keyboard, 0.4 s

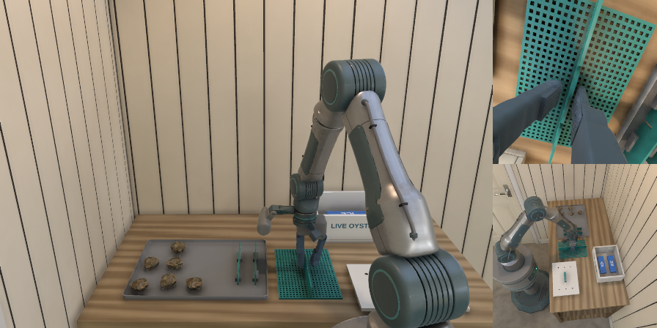R 158 717 1084, 0 100 0, -100 0 1, 20. Base. Camera 755, -1 35 94, 100 2 0

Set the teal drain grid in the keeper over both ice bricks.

> d2 f12
